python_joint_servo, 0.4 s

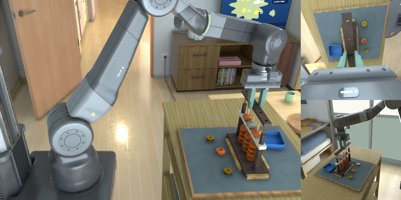R joints -21 42 62 0 75 -72, 636 148 1027, 0 0 -100, -100 -4 0, 22. Torso joints 458. Base. Camera 285 -685 1534, 1 86 -51, 100 -1 0
arm.servo_j([-0.360, 0.737, 1.087, 0.001, 1.314, -1.248])
arm.gripper.move(0.022)
torso.move(0.458)
base.move(0.000, 0.000, 0.000)

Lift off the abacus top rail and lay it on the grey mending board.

arm.servo_j([-0.361, 0.578, 1.307, 0.001, 1.253, -1.248])
arm.gripper.move(0.016)
